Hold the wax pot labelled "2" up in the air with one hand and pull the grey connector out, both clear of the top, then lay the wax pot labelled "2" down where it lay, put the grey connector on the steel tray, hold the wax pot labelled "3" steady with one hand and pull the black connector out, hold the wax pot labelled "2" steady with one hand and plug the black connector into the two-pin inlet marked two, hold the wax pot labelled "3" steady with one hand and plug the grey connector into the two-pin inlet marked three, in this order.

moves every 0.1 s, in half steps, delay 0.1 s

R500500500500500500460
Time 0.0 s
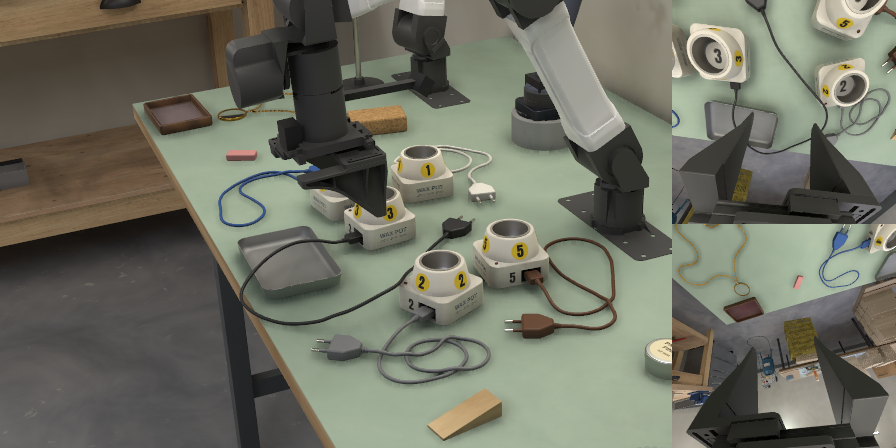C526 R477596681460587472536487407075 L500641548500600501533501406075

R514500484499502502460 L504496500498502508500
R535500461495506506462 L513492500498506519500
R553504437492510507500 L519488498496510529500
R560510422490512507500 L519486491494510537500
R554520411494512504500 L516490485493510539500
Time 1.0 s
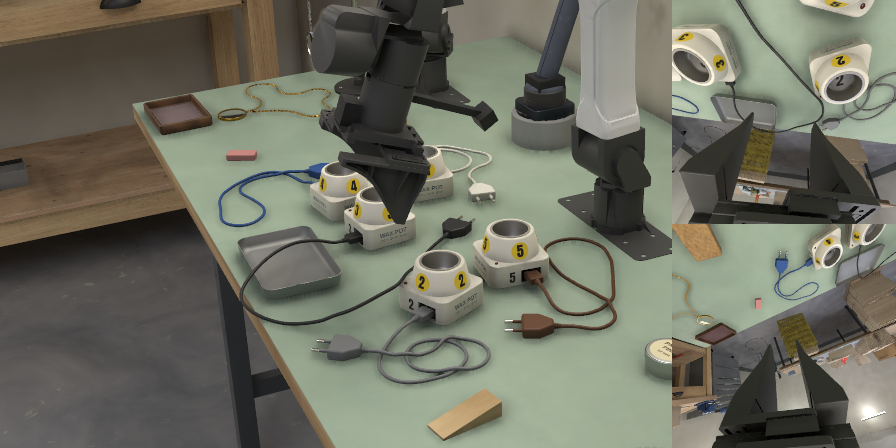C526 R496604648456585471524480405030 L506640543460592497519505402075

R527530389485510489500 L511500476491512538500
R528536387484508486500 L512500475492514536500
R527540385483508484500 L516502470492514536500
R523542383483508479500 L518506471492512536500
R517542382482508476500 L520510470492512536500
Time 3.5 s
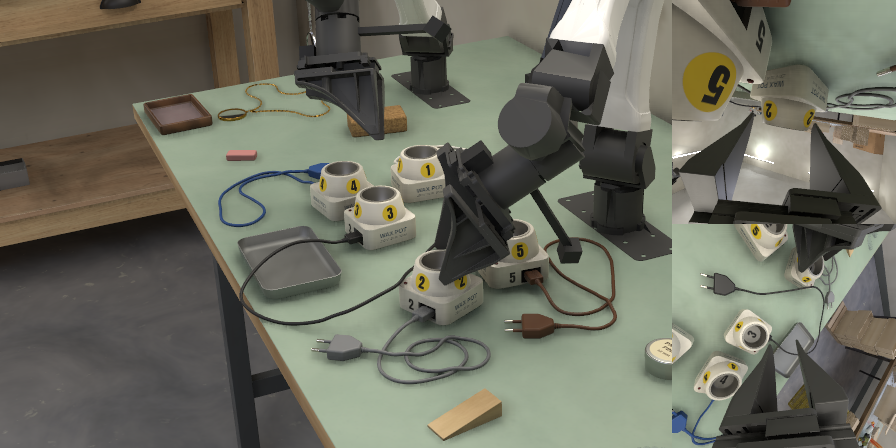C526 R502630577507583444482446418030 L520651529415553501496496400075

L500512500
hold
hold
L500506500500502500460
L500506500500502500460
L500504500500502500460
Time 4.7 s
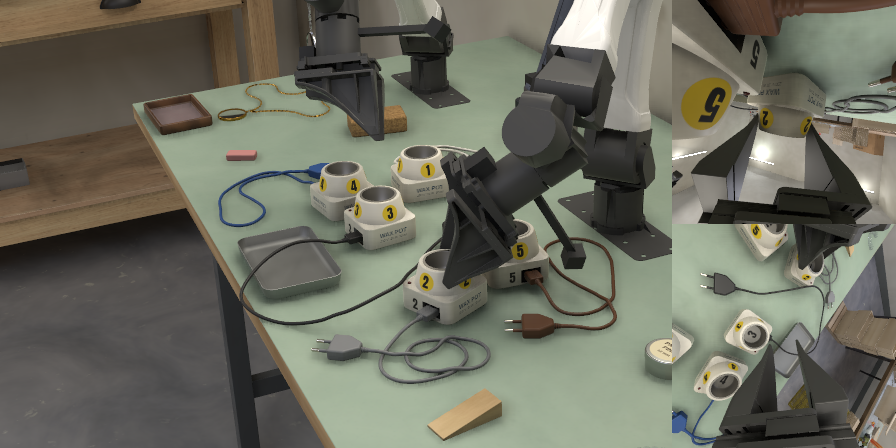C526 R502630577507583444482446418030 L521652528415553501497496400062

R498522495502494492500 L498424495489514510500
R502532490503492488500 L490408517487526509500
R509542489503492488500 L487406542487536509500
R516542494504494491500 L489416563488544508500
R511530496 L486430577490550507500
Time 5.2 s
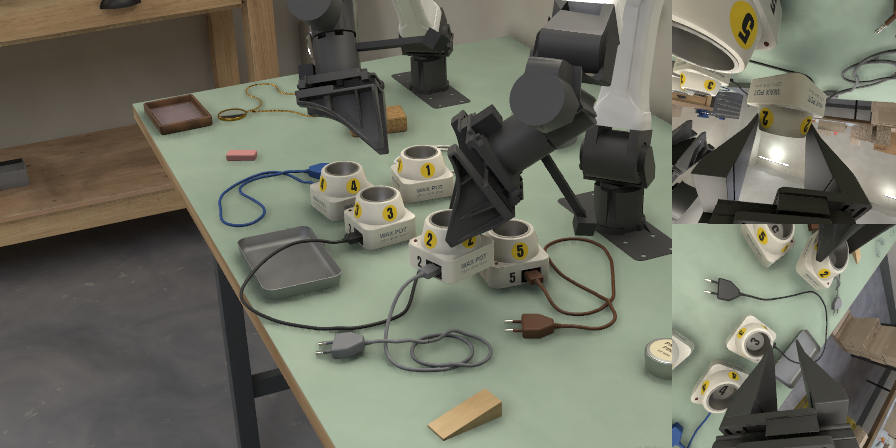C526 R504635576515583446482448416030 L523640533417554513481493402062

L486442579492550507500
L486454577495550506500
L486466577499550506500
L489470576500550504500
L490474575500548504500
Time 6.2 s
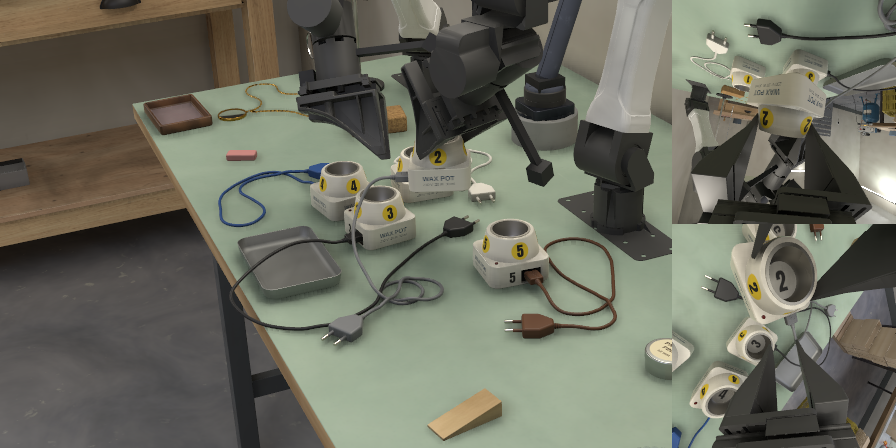C526 R504636576515583446482448416030 L522631568449559563419493441062

L491484514
hold
hold
L493486506
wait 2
R516520483500496496500
R528524469497496492500
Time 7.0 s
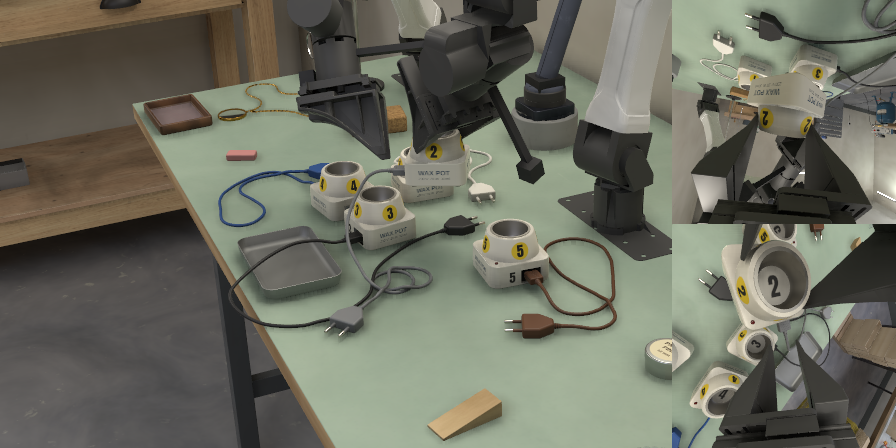C526 R504636576515583446482448416030 L522631570452559565416493446062

R526528463
R516524470498500499500
R507512479
R503504484
hold
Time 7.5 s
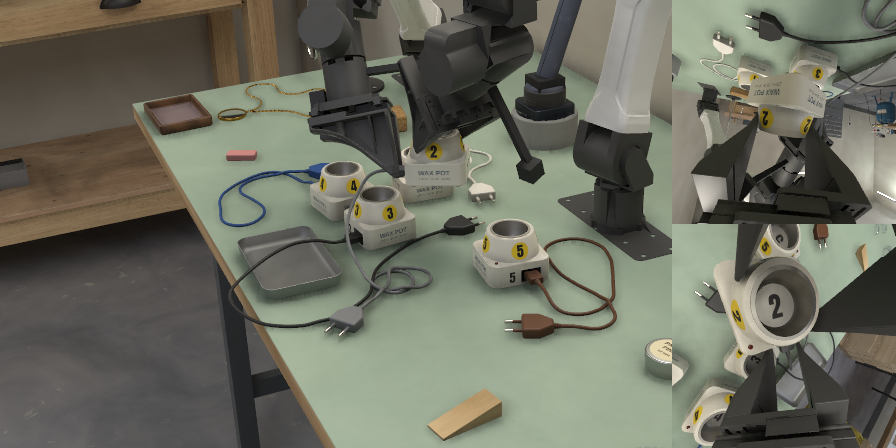C526 R508640571518582446482449416030 L522631570452559565416493446062

hold
hold
R502508490497500501470
hold
R503510493500500500500
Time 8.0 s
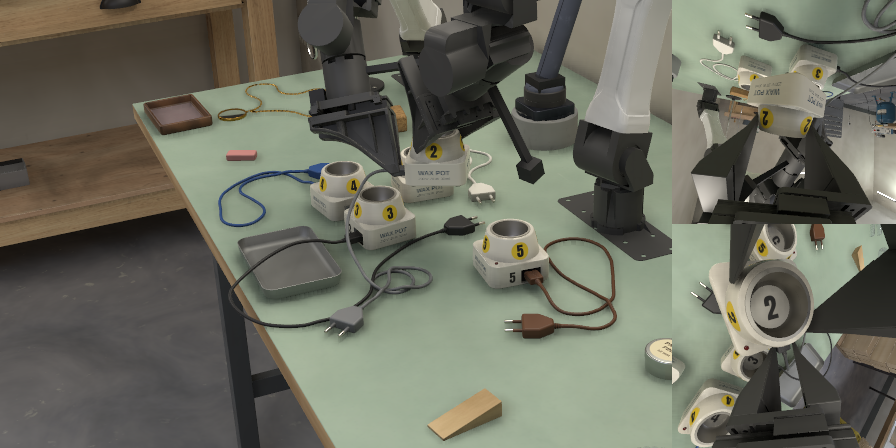C526 R508640571518582445483448417017 L522631570452559565416492446062

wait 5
R455510501502512510500 L516498509505498489500
R413512508502526519500 L537508515505496476500
R387516516506544525500 L555514519505496465500
R365518521508556530500 L569516523508494458500
R360514517507528532500 L570514525
R360512513505502533500 L569512527512494459500
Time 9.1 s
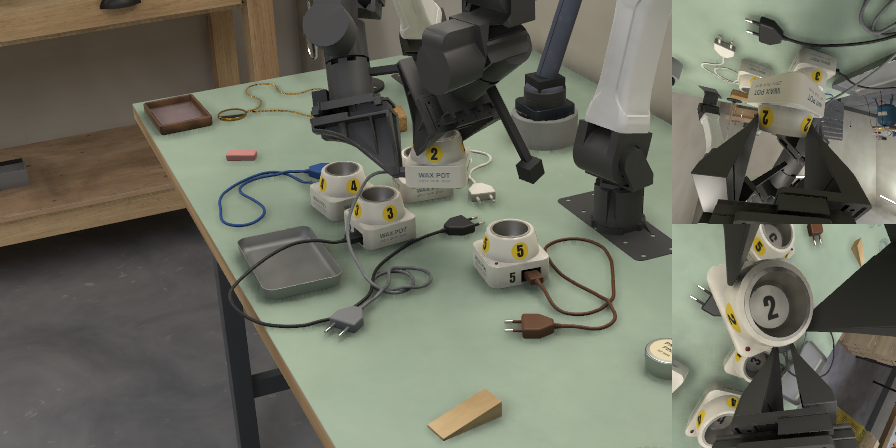C526 R506641571513582444476448418017 L523632570454562564416494446062

R361512515506524529500
R363512521505558528500
R364516519505540528500
R364520512505508531500
R366516513506526529500
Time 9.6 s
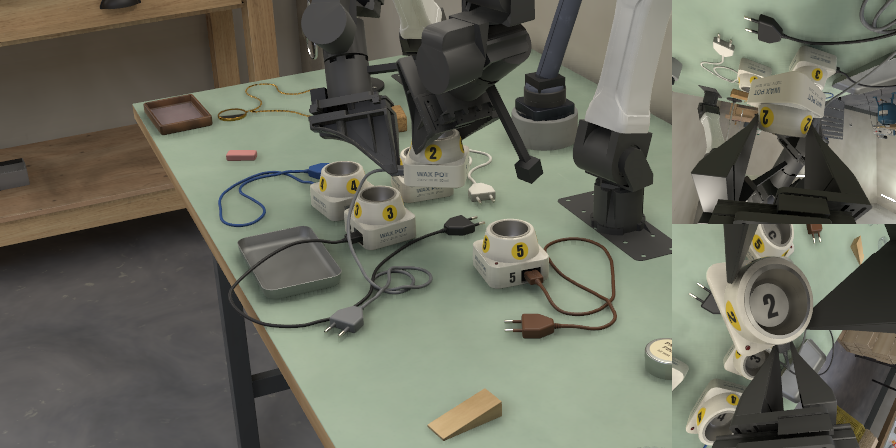C526 R505640571513582445478448417017 L522631570453561564416493446062

R368514519505558528500
R368518519505540528500
R372522514508506530500
R381514514507522528500 L570514525512494459500
R391510518504552524500 L566514524511494461500
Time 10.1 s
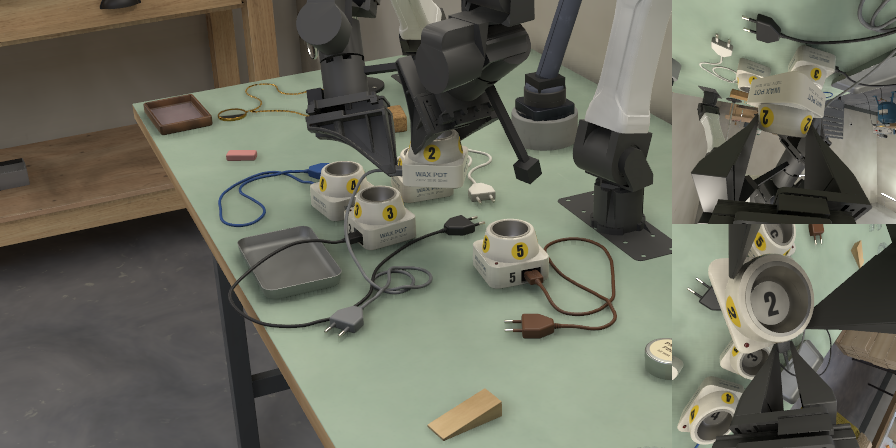C526 R504641571516582446484448416017 L522631570453561564416492446062

R392514514504534524500 L565514526
R392518510506502525500
R393512508506520525500
R394510515505552522500
R393512512503534523500
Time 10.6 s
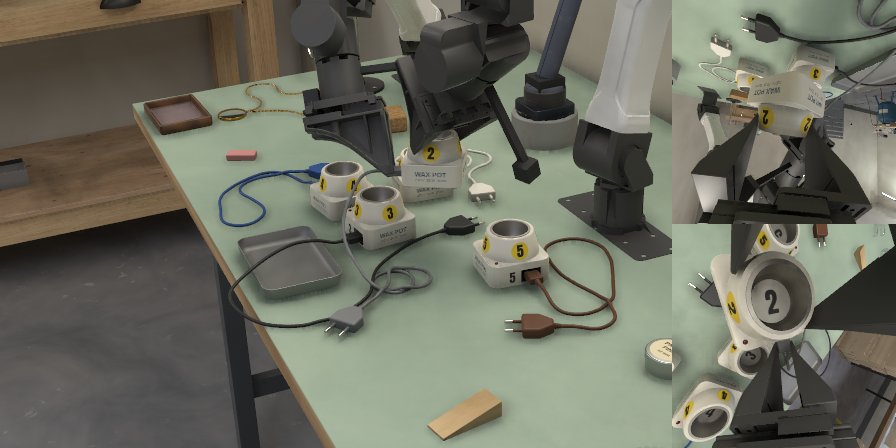C526 R504640571516582446483448416017 L522631570453561564416492446062

R393516508504500526500 L566512524513494462500
R395510509504520524500
R396510516505558522500
R400512522506562520500
hold
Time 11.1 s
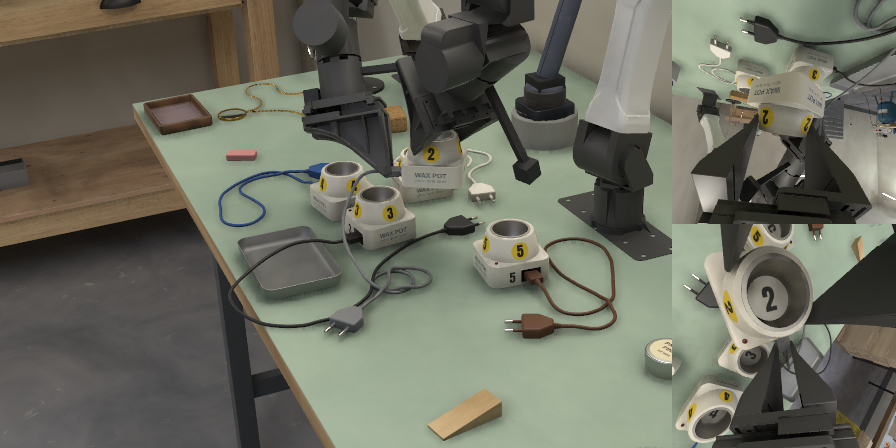C526 R503640571511582444477447418017 L522632569453561563416491446062

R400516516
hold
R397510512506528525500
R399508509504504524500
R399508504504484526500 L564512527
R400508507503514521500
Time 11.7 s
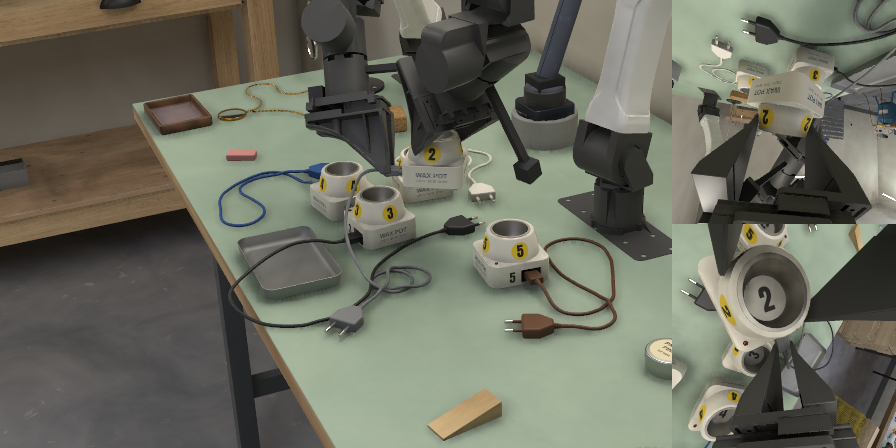C526 R503641572510583445477448418017 L522632569453561564416492446062

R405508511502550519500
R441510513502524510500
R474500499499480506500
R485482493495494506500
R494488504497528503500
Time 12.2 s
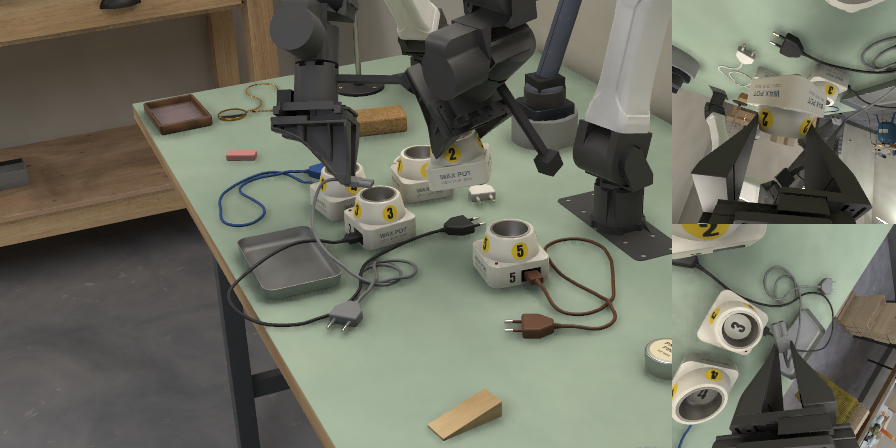C526 R491644573502585447479449417017 L528633571461565565417505445062

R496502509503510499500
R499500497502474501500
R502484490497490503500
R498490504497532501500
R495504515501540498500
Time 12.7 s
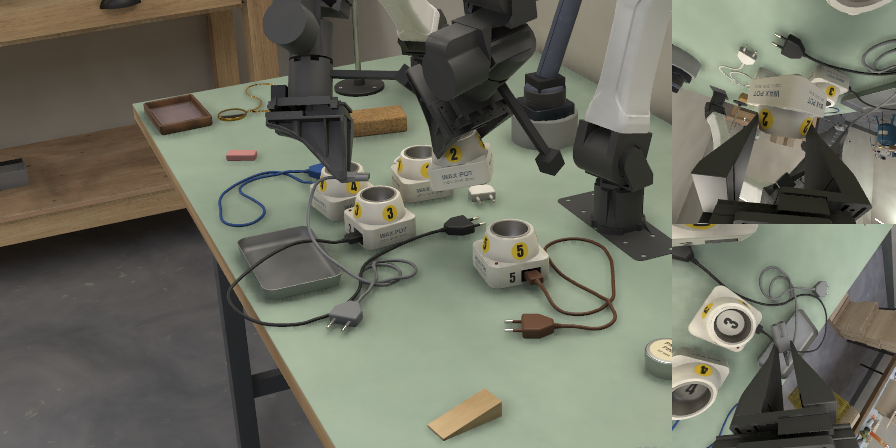C526 R491642571501584445481446418017 L528633572461565565417505445062

hold
hold
hold
R502476496495502502500 L472500479504490502500
R502478496497502503500 L437502449503482508500
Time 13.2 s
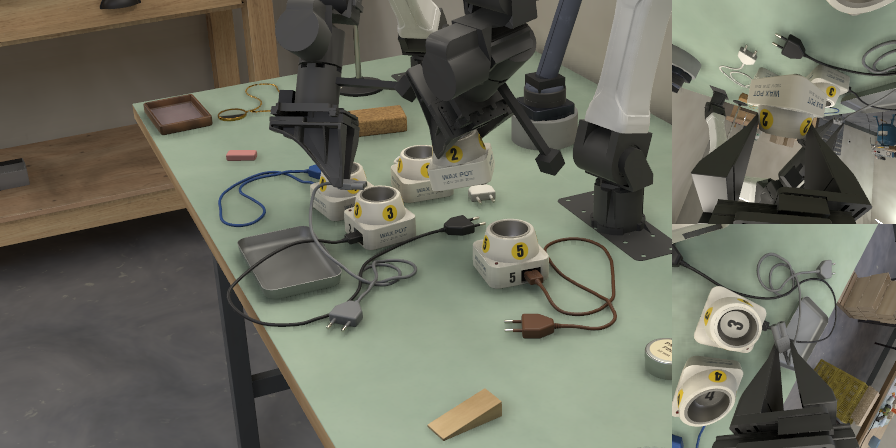C526 R490646574494585448466450421017 L528633572461565565417505445062

L425508424503470512500
R501478498 L436510413504460515500
L454506413502454519500
L466506421501454522500
L481512427502452521500
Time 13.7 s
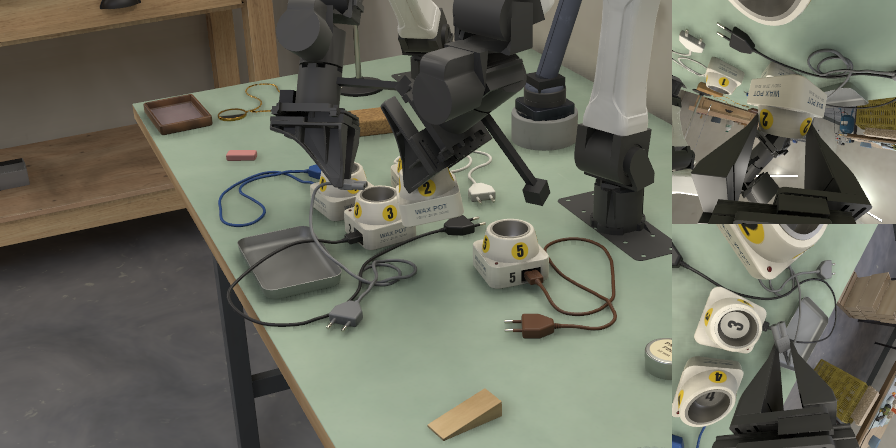C526 R490646574494586449466450421017 L516637554441562553433500426062

L491516428502452521500
L499516427499452522500
R495482496497498503500 L502518428497452521500
R472498489492488507500 L509522438496454518500
R449514481489476515500 L515524452496456518500
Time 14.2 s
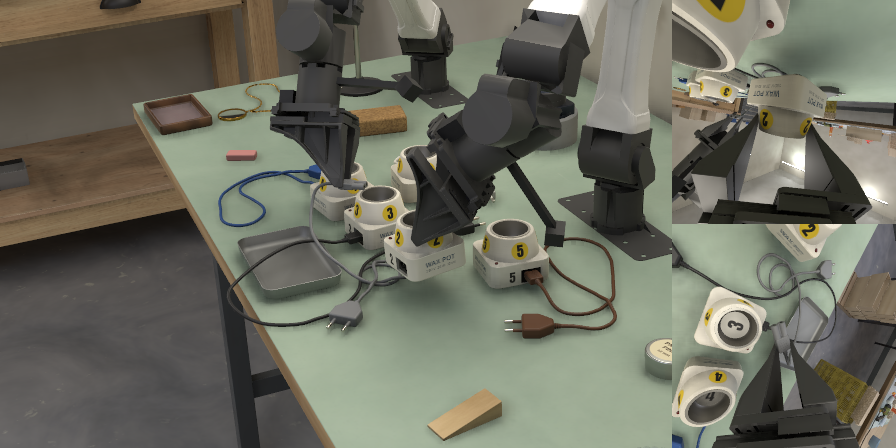C526 R490646574494586449466450420017 L516645536419554524469495405062

R431524477486470522500 L518520475495464515500
R428526480486466526500 L515516496496474514500
R435524483487464527500 L509520504499484506500
R440520486485464528500 L507526503503492499500
R447516487484462530500 L506524501503496497500
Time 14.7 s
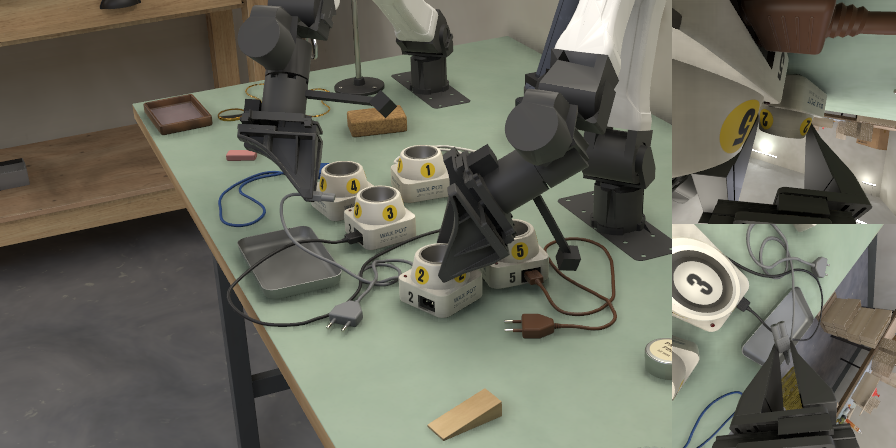C526 R478648571494579439496439421017 L520652533412548502496496400062

R450516488484462530500
R450520488484464530500
R450528490482466529500
R458542496486472525500
R467550500492480516500
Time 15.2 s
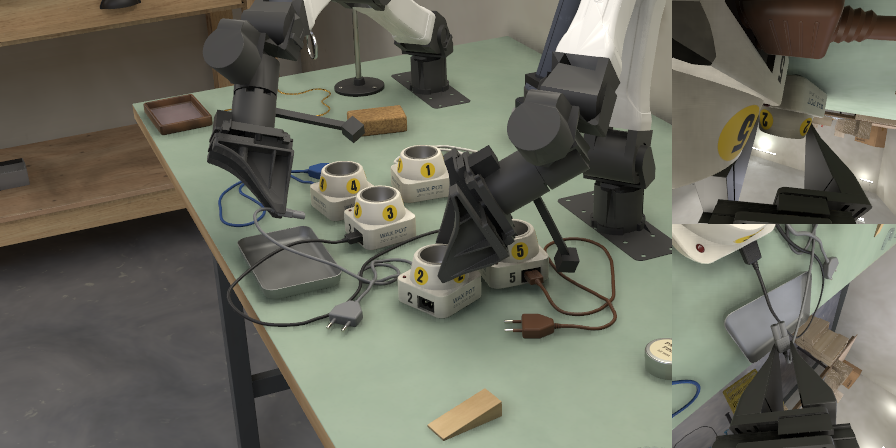C526 R468652569497571429534434433017 L520653533412547501496496400062

R481542502498490508500
hold
hold
hold
hold
L506522501503498495513
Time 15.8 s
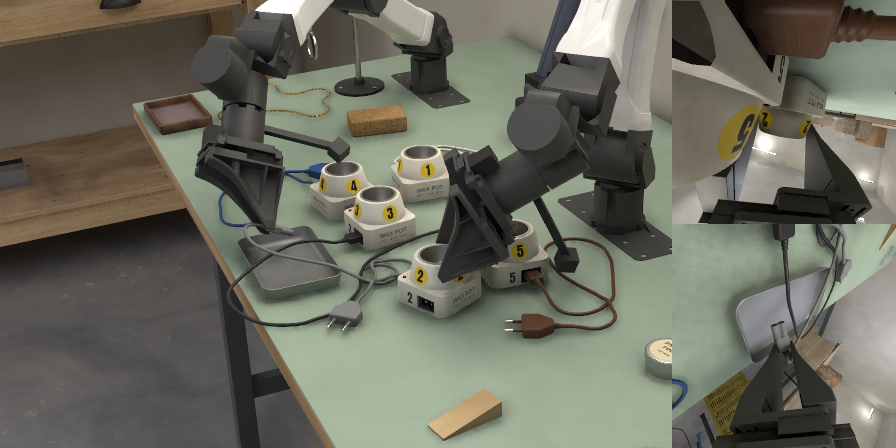C526 R465657569498568427545435438016 L520653533412547501496496400062

hold
L506522501
hold
R501510494501500498500 L496492498497498492500
R517494482501504494500 L480454495490498484500
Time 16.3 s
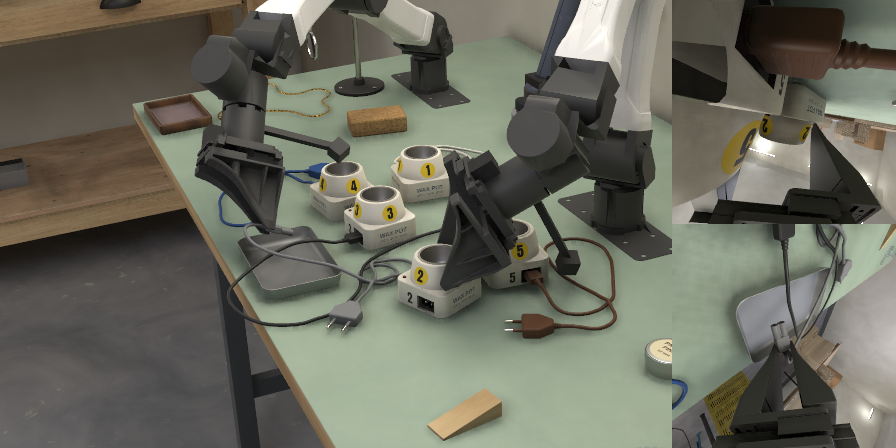C526 R466657568499568427545435438016 L520654533412548502496497400075

R527488470501510489500 L468436498488498473500
R538494460499510488500 L461446504496498461500
R542516457497508488500 L462470516508494453500
R537538462498508490500 L465488524516492450500
R525540470498508495500 L471494530519490449500
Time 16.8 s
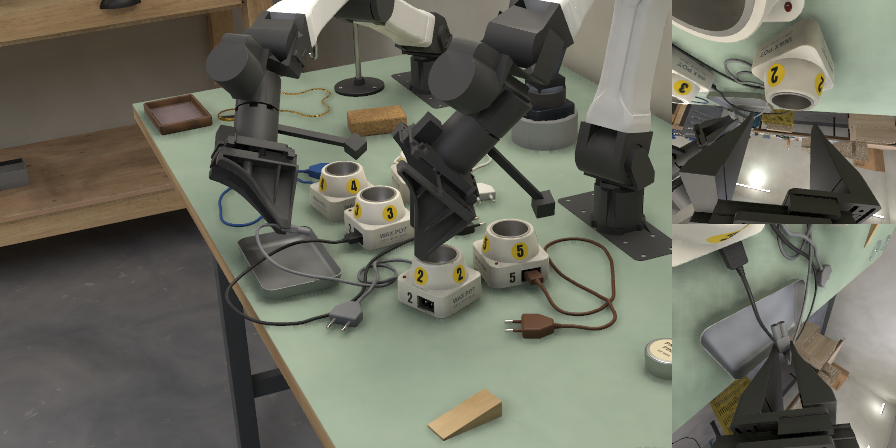C526 R472654561500567426535430437016 L512645534430571499498496400075

R513518482496506498500 L472496533521490450500
R506512492496504500500 L472498533522490453500
R505522498 L472500533524488454500
R504516500 L471502535525486454500
R502494492 L472502538526486457500
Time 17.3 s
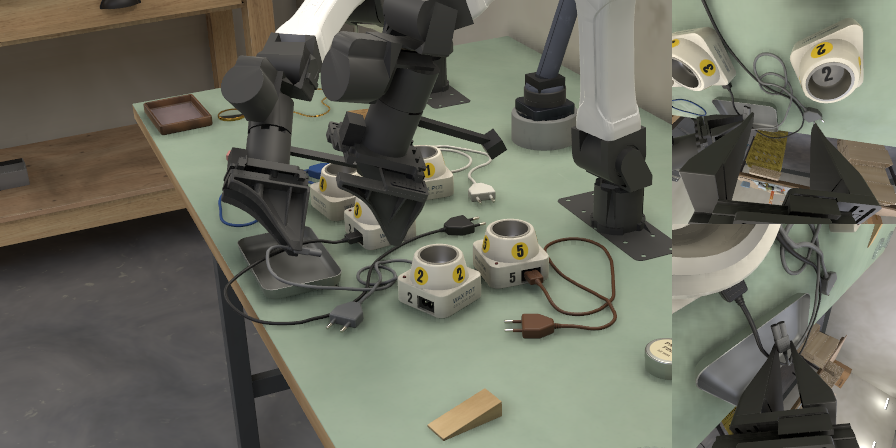C526 R474660559498566425532429437016 L504644541461592508510513401075

L473502540528486458500
R502492492 L473502545530484459500
L475502546535482463500
L480504544537478468500
L487504534529480476500
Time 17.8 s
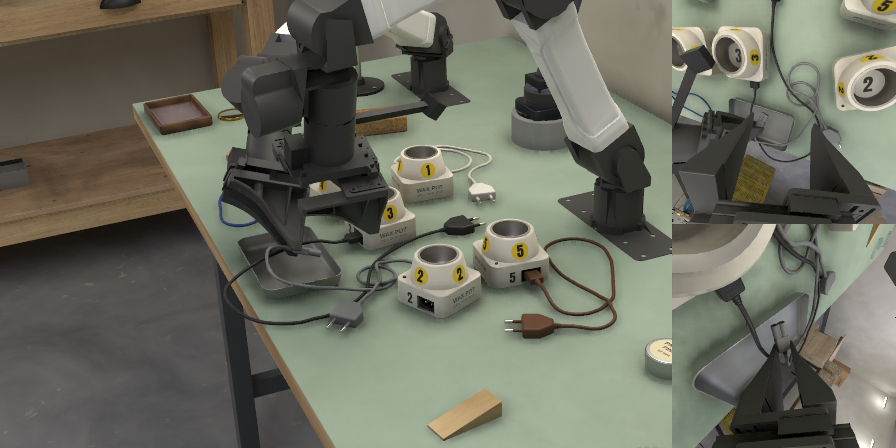C526 R474660559498565424533429438016 L497644551488595528530531410075

hold
L496502509507496494500
hold
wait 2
R507512494500500500500
R511526494503500499500
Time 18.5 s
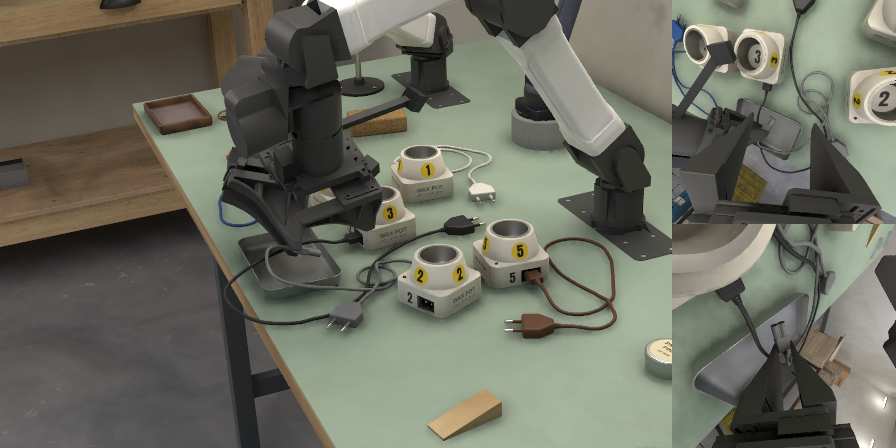C526 R474660559498565424533429438016 L496644553492593536538536415075

R509534495
R506538496503500497500
R507538499
R507534499
hold
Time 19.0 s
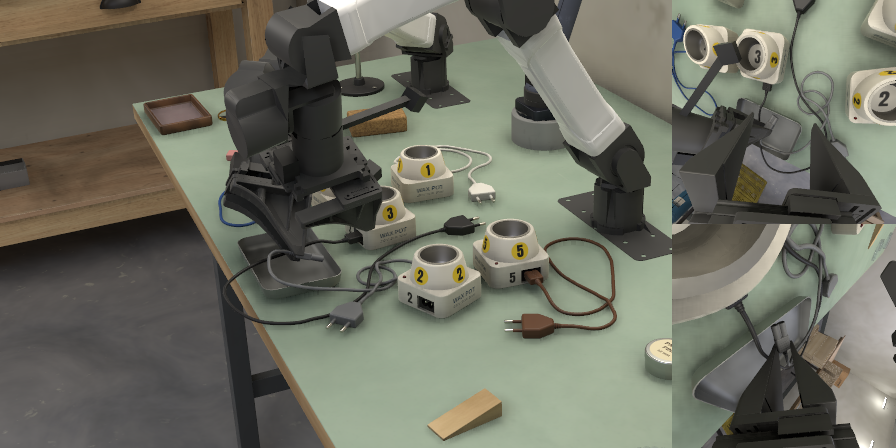C526 R475662558499565424533429438016 L496644553492593536538536415075

hold
hold
R504524500503500497513 L499502506503500497460
L499502506503500497460
R507522499 L500502504503498497462
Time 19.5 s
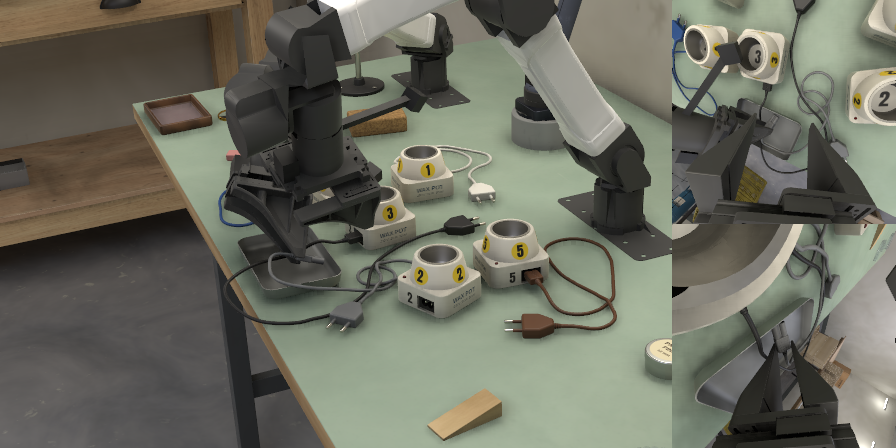C526 R475662558499565424533429438028 L496644554492593536538536415057

hold
R506524507507500499500
R511488523506496505500 L500504504
R520450542507490514500 L498504504
R530430554504482526500
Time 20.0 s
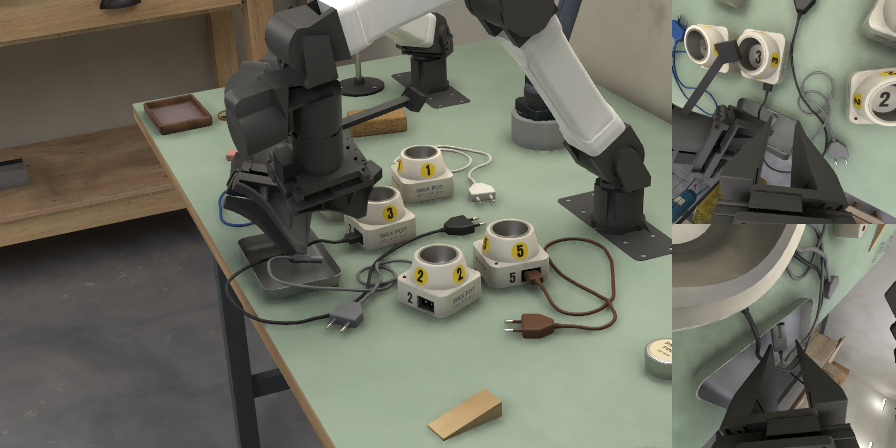C526 R476661560499566425536430438029 L496644553492593536538536415030

R535424549498472534500
R534434536493468539500
R530444525491466540500 L501500503502498501500
R529456522491466540500 L507486503499492511500
R528468521493468539500 L516474508494486522500
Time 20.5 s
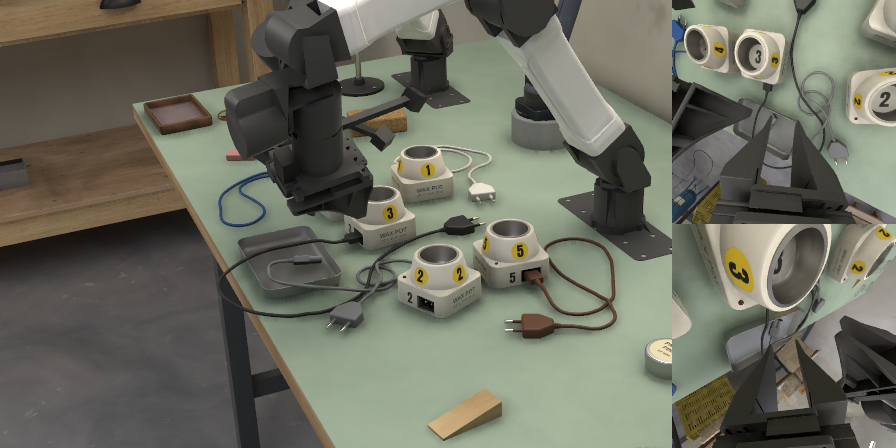C526 R483650570499565424566443451029 L496644553491593536538537415030

R528476520494468537500 L516472514493482530500
R529476518494466537500 L506486520493482530500
R530474516491464538500 L495514531494486522500
R529470513491464538500 L486540535496492514500
R530470512490464537500 L474560537499500502500
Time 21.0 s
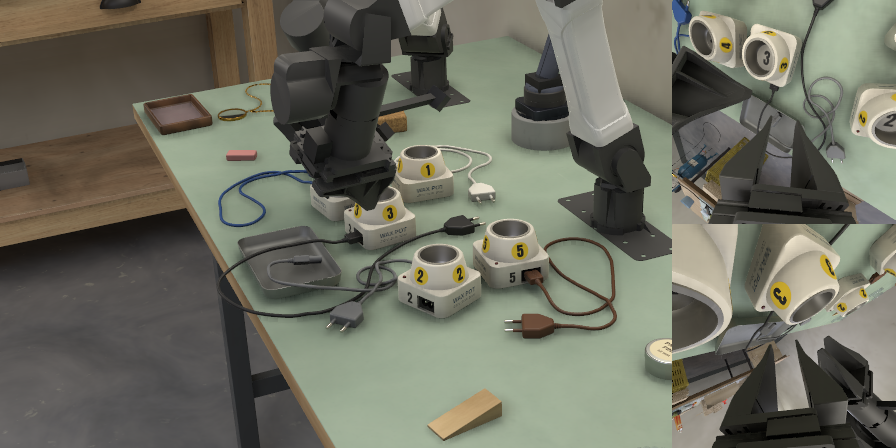C526 R489648575502563422590465474029 L498644558471591530541540418030

R532474508490464537500 L470566532501504494500
R534478507490464535500 L478558525503508484500
R537480506490464535500 L488550521504514478500
R537480506490464537500 L491534520505518474500
R540480505488466536500 L493522521505518474500
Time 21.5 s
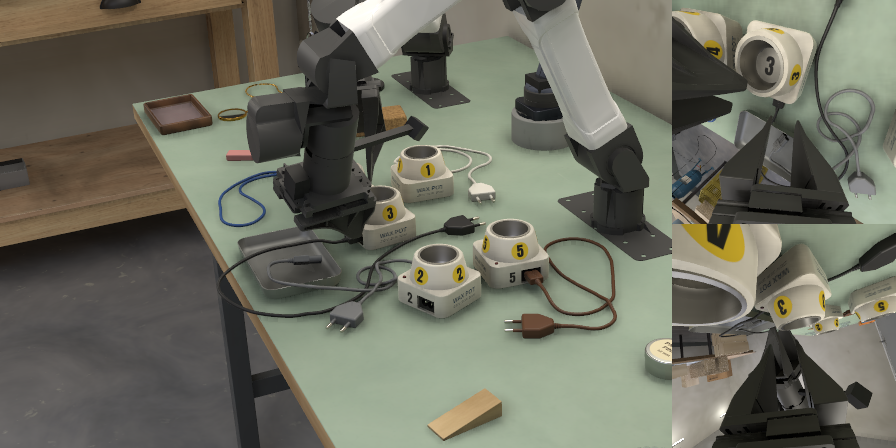C526 R496647578506561421600493502029 L493657565482592533540538416030

R539480502490472531500 L496512514502512481500
R535482501491478524500
R522484499492486516500 L502506501500504496500
hold
hold
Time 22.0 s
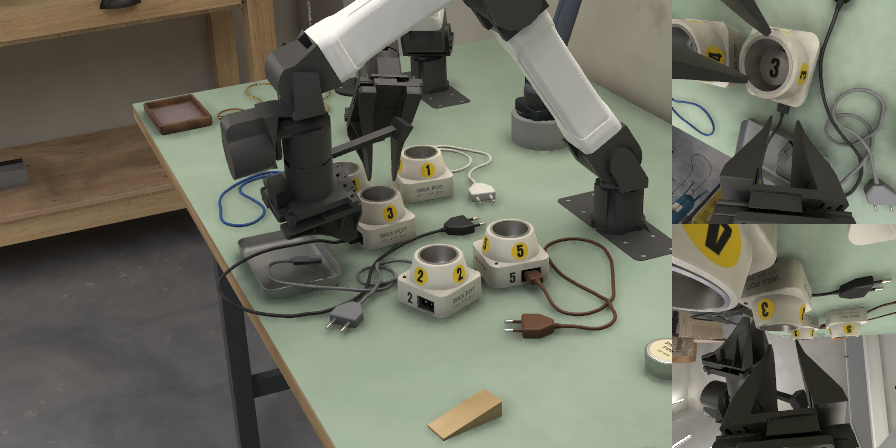C526 R503647579510559420597511521029 L492659567493593536538536415030

hold
R501482498496500505540
R501482498496500505540
R501482498494500504540
R501482498494500504519
hold
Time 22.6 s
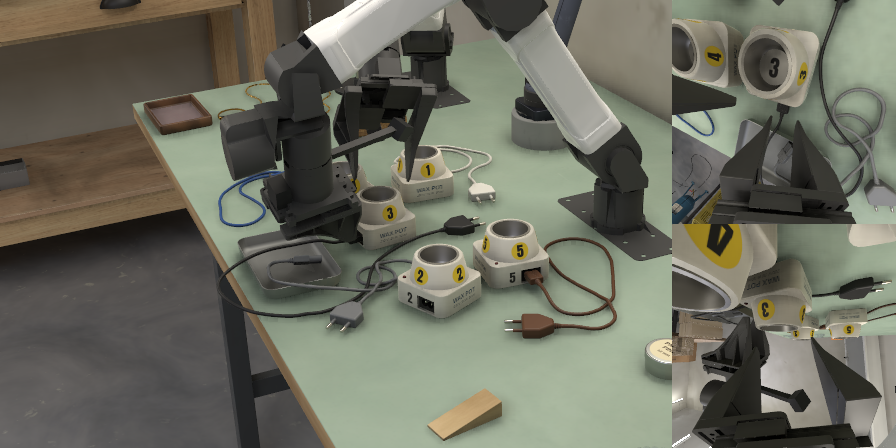C526 R503647579510559420597512521073 L492659567493593536538536415030

hold
R501488498497498503500 L503504503
R500514500500494500500 L507506508503502497500
R499542502501490498500 L513508515506504496500
R499556502501490498500 L515508516
R494556504
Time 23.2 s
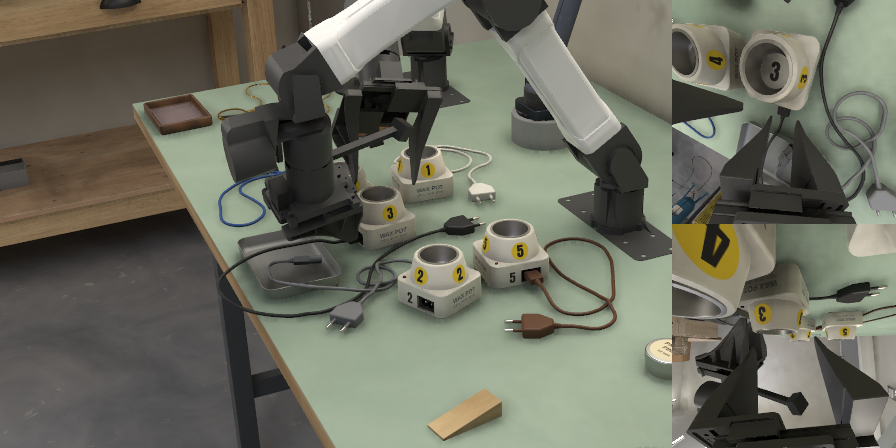C526 R503649579513559420596511524075 L493659568493592538537538415030

R493552506
R493546506 L506502507503502499500
hold
hold
R497516503
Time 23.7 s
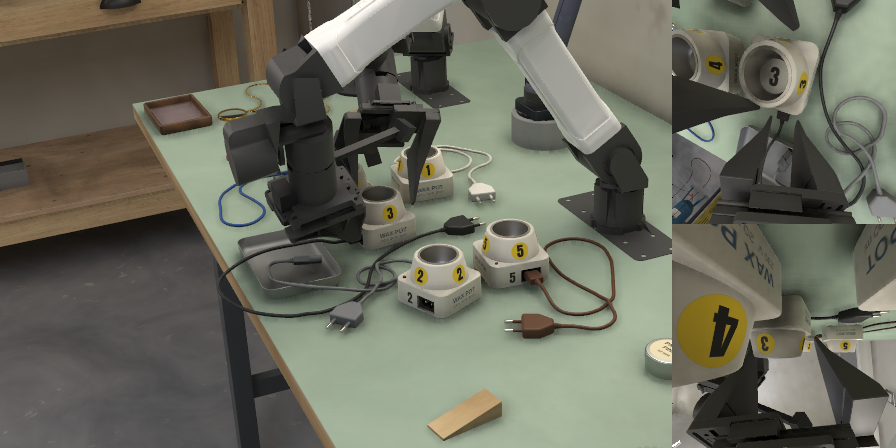C526 R503655579514559421596511525075 L494660569494592538537538415030

hold
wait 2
R497516503502498501460 L497504505498500504500
R497516503502498501460 L495508506497498507500
R497514501503498499460 L498512510497498507500
R501516503502498496490 L499510511
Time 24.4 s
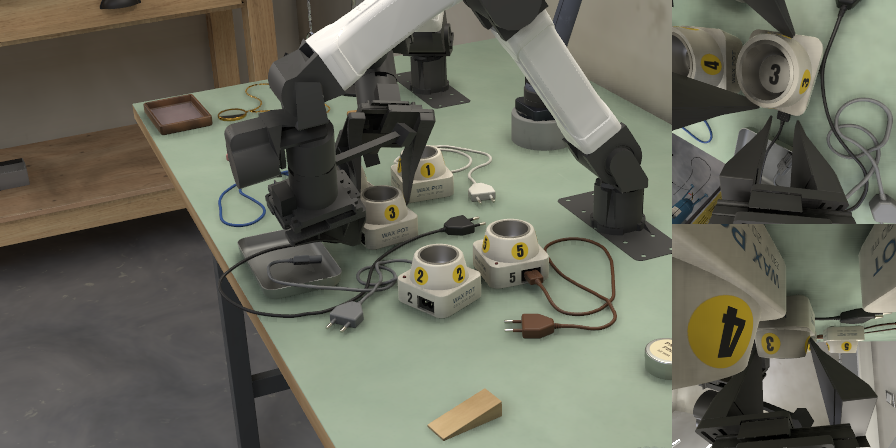C526 R502656579513559421596512525063 L493662569493592538538538415030

R501516503502498496490 L498504508
R501516503503498499490
hold
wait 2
L495490502497500505470
hold
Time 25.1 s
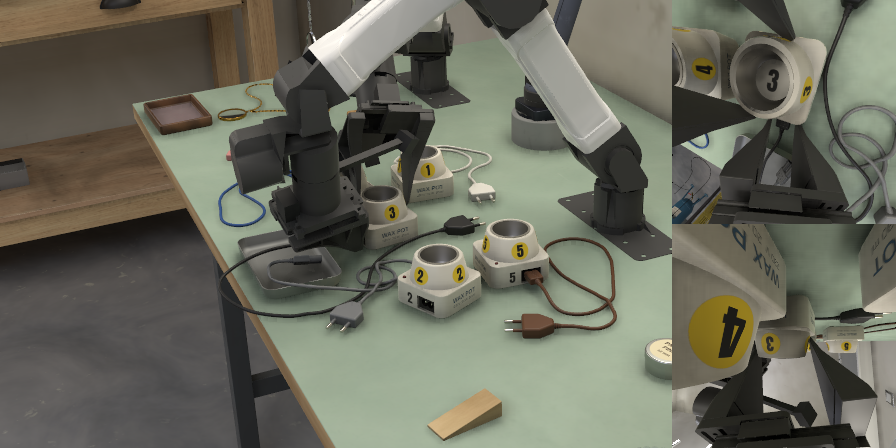C526 R502655579514559421596512525063 L494664571493592538538538415030

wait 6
R528570544527496488500 L454488485494498523500
R555616581549494479500 L415484470490500542500
R565624594556492475500 L384480464482510553500
R576626599557490471500 L361474458478516562500
R578624598556490469500 L360468446482490564500
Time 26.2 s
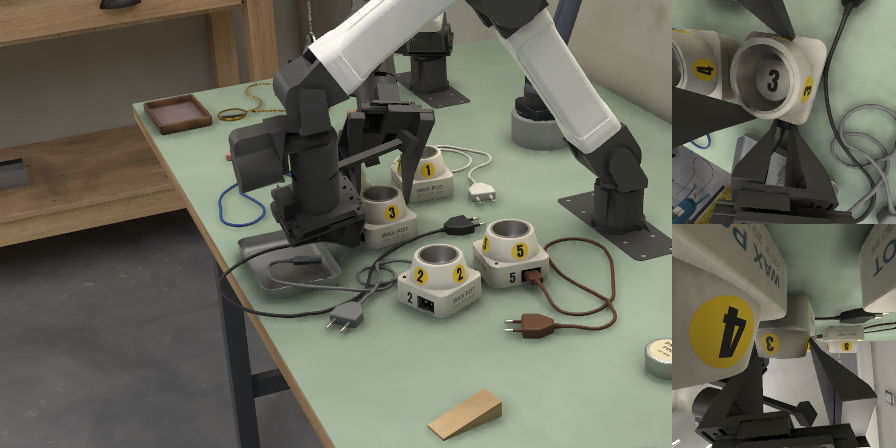C526 R503656580514560422596512526063 L493664571491592538534538414017

L368464442488466560500
L375470447484488559500
L378476455477520560500
L378470448480500559500
L381466443488470556500
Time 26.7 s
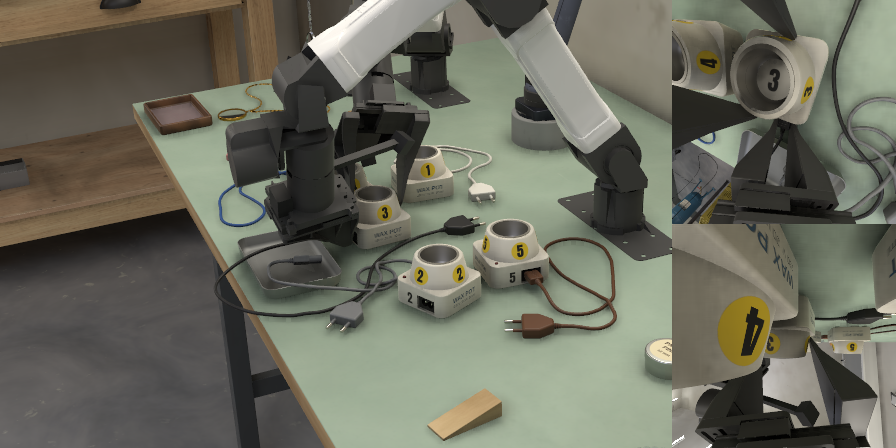C526 R502656580512561421596513524063 L490663570488592537532539414017

L383472448483488556500
L381476456476520557500
L382470450479502556500
L389466445487470553500
R583622593554488468500 L406474459488490545500
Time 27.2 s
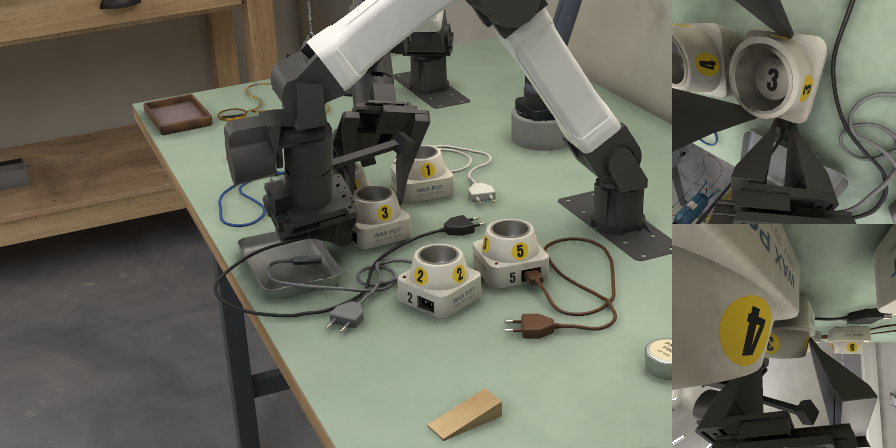C526 R502656580512561421596513524063 L490663570488592537533539414017

R575618590553490471500 L424484474485522537500
R573620591553492471500 L427482471489504534500
L428478465493472534500
L428482469490490535500
R575620592 L427486477486522535500
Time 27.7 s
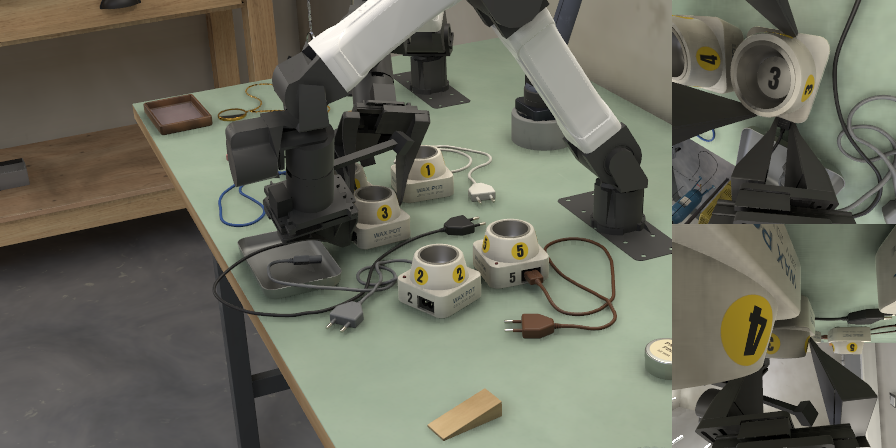C526 R501656579511560421596514524063 L490663570486592537538539416017

L427482473489504534500
L430478466494474532500
L428482469491492533500
L427486477486522535500
L425482472489504534500
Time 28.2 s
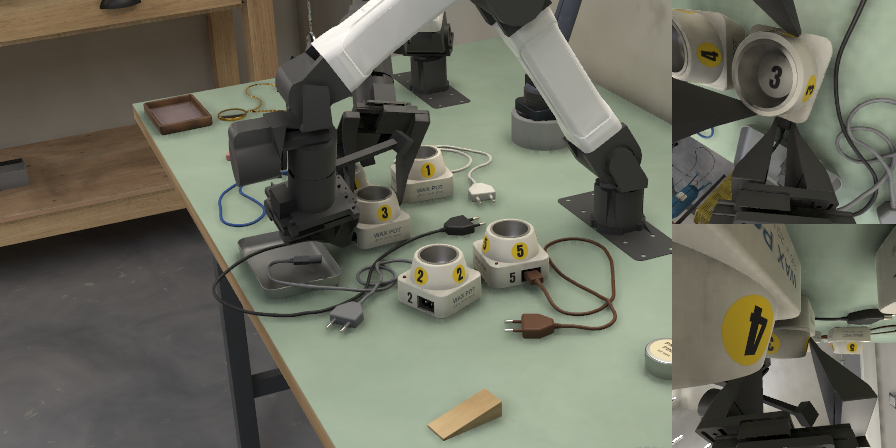C526 R501656580512560421596514525063 L490663570486592537538539416017

L427478462493468534500
L429478463495464535500
hold
hold
L428484476488514532500
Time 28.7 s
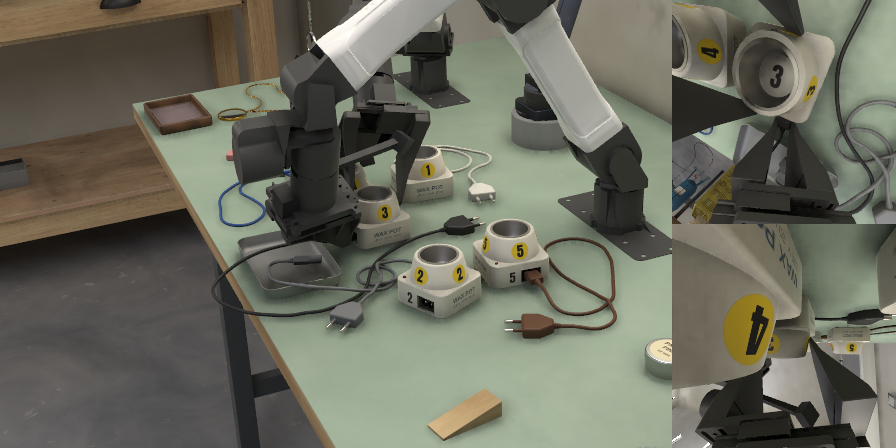C526 R501656579512560421596514525063 L490663569483592536541540418017

L426488479485532533500
L427484473489506533500
L430480466494470532500
L430482470491490533500
L429486478485524533500
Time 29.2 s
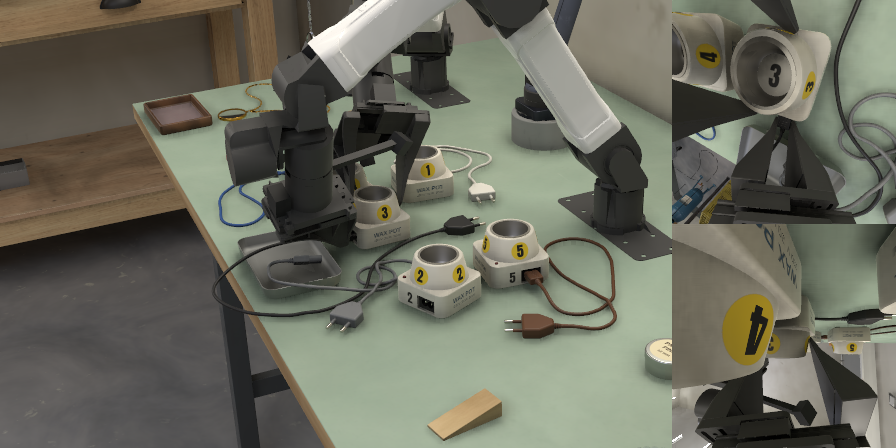C526 R501656579512560421596514525063 L490663569493595531512532406017

L430482475489506533500
L433476465496468533500
L434476465496462533500
L435478470493480534500
L434478472
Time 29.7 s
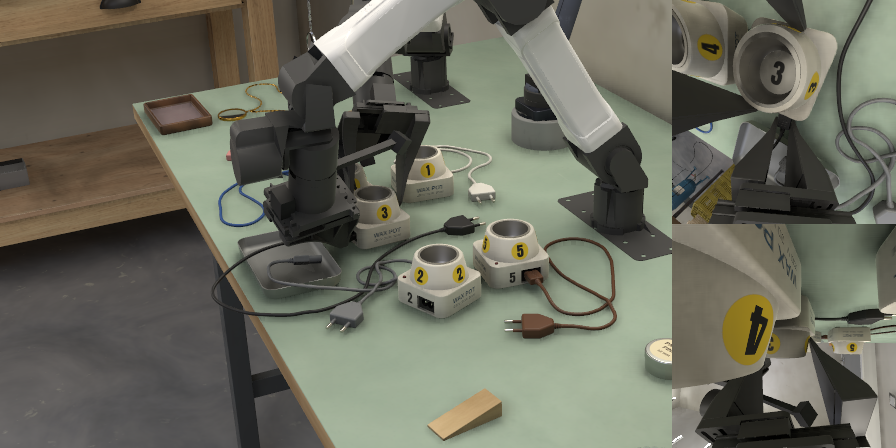C526 R501656580512560421596514525063 L489663569483592536543540419017

hold
L433478474491496533500
L433482478488518532500
L431484482483536532500
L432482475488508530500
L437478469496474529500
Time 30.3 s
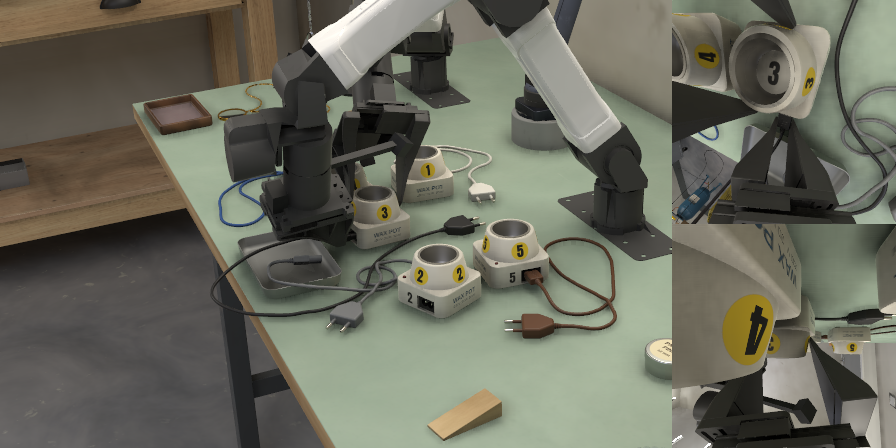C526 R501656580512560421596514525063 L489663570486592536530539413017

L437482473493490530500
L438486482487522529500
L438482478490506531500
L445480470496472527500
L467490485497490516500
